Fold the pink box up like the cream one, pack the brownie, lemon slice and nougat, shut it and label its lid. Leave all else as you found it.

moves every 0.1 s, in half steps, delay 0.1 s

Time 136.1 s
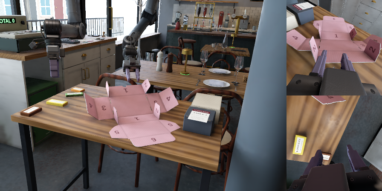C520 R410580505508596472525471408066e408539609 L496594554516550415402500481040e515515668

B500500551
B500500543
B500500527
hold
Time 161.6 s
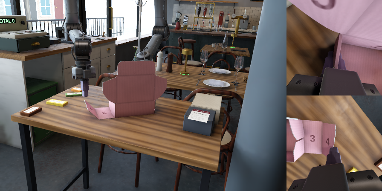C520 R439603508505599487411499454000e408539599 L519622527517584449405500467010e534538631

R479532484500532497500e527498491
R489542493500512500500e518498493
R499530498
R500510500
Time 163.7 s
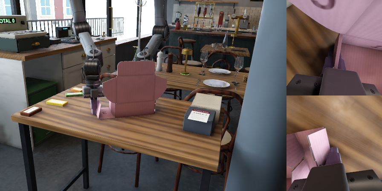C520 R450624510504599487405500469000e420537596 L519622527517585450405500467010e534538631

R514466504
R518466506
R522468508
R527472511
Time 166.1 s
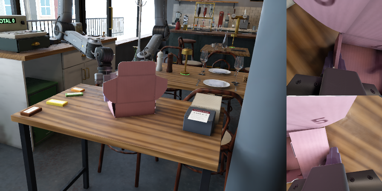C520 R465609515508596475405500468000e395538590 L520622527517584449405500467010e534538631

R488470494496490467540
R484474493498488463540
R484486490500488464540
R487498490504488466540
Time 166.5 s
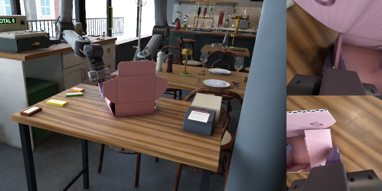C520 R462604513530592475409519463006e397539600 L520622527517584449405500467010e534538631

R495506494506486467536
R509510498509486467500
R521510504511486468500
R528508506510486471500
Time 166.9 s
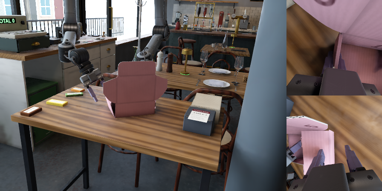C520 R462605512557581484423546455057e405539596 L520622527518584449405500467010e534538631

R530504509
R530500512498502507500
R533500515493510523500
R533502515491514530497
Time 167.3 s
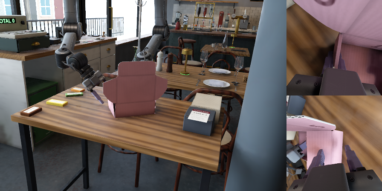C520 R468606514563577488428552454057e407539595 L520622527517584449405500468010e534538631

R530506515489514532494
R524514514488514533500
R514522512488514533491
R502526509489514534500
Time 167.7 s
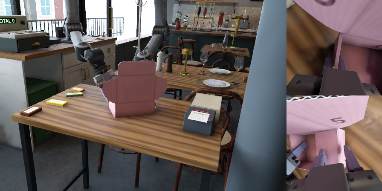C520 R475607516542588477414530459051e405539603 L520622527517584449405500467010e534538631

R497528500487514531491
R496528485483514527500
R497530477479512519490
R492532471477506506490
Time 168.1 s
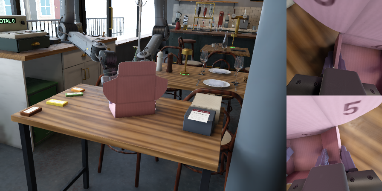C520 R475613516519592464406506466036e400539594 L520622527518585450406500467010e534538631

R496534475479502496490 L496506498
R491530479481500495500
R492520483485500494500
hold
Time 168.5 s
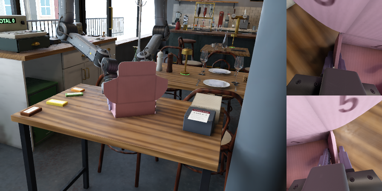C520 R474620510517584449405500468027e400538590 L520622527518585450406500467010e534538631

hold
R496502498498500501483
hold
hold
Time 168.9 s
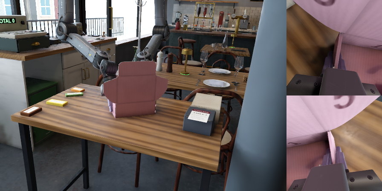C520 R474621510518583447405500469010e400538590 L520622527518584449406500467010e534538631

hold
hold
hold
hold
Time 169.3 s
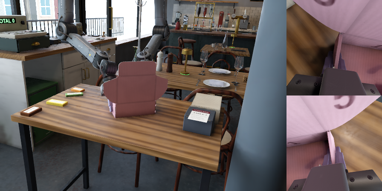C520 R474621510518583447405500468009e400538590 L520622527518584449406500467010e534538631

R499510498500502500509
R499520498
R499528498
R500536500
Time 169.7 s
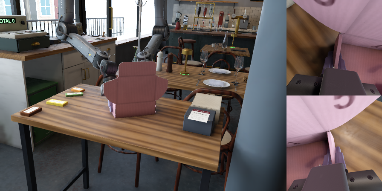C520 R474621510518583448405500468009e400538590 L520623527518585450406500467010e534538631

R500536500497502500509
hold
hold
R499528498496500498519 L497506500492500499520
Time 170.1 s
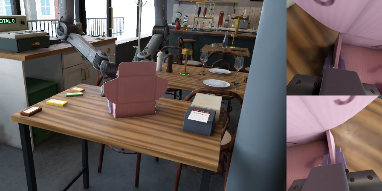C520 R474622510517584449405500468011e401538589 L520623527518585450406500467010e534538631

hold
hold
R499526498492502499500
hold
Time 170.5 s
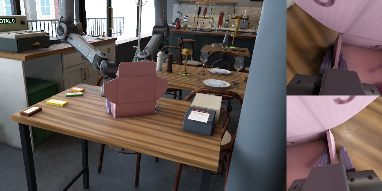C520 R474623510517585450405501468030e401538589 L520622526517584449406500467025e534538631

R499526498
R497520500 L498504504
R496490508 L494474512
R492452519e463500514 L490440523
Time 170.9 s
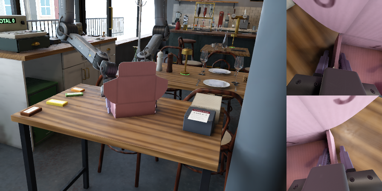C520 R474622510517585450405500468030e401538590 L520622526517584448406499467030e534538632

R494414528 L488412530
R489402527497498500512 L493404529499502498507
R479414522498484504500 L512414531500516503500
R467436519498468507532 L536430532498528507519e583458564
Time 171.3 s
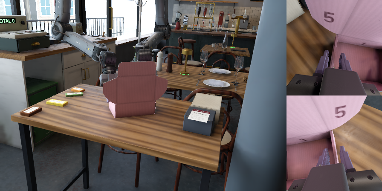C520 R472607515517583448405500468030e391538593 L518605532518583447405500468030e538536640

R463464509499460508500 L554454529498536507500e606448556
R463490502500458510500 L556474525499540508500e616442532
R461500496500456510540 L559484522499542508520e623434509
R451502496500448513500 L570484526499548511500e626422494
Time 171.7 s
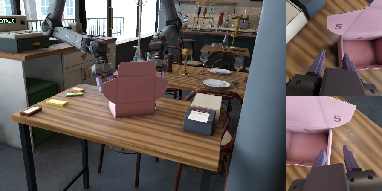C520 R464598518526584453418494444053e377535595 L528594538500583444400495492049e559525651

R438502496500438516500 L578480527501556514500
R423504493500434516500 L569478493503560516500
R409504489501434514500 L554478446501558514500
R402504484503436516500 L540478416500554513500
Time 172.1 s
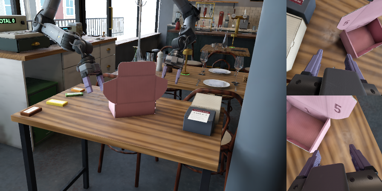C520 R448599517535588468457485411079e363528590 L544589540467581451408485537061e587509640

R403504485503436516500 L537478411500550513500
R409506489503438516500 L533480417500544510500e500512366
R409506489501440514500 L528482421500542510500e486508362
R406506488500438516500 L519484431500538510500
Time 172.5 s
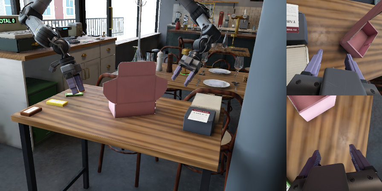C520 R430600514536592484498484401079e355521580 L551585524447578465426479564061e589510619

R405506487500436516500 L518484442501530507500e492476381
R405506487501434517500 L514492463500520503500e497474420
R403506488501434517500 L507496484
R403506491501434517500
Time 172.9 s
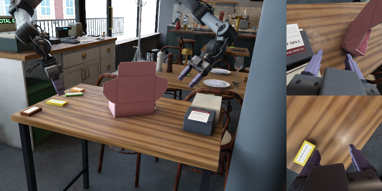C520 R407601511527596502553487416079e349511567 L555582511436574479445475580061e587507593

R403506491501434517500 L501502502
R405508487501434517500
R410512487500434516500
R431528491500452513500
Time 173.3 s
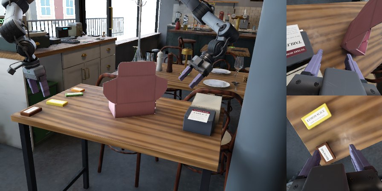C520 R385603508511599512588496452079e348505560 L555582511436574479445475579061e587507593

R463552496501476507500
R490550500
hold
hold
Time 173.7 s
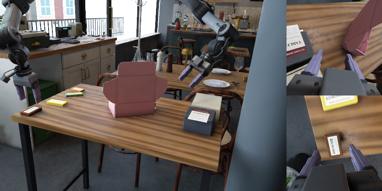C520 R378611508505599514595500468079e351506558 L555582511436574479445475579061e587507593

R499500498
hold
hold
hold
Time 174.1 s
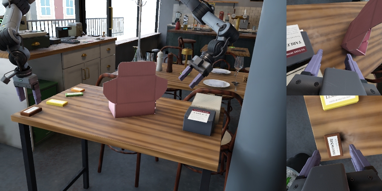C520 R378611508504599513595500468079e351507558 L555582511436574479445475579061e587507593

hold
L499500498
hold
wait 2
R497530500500500500497
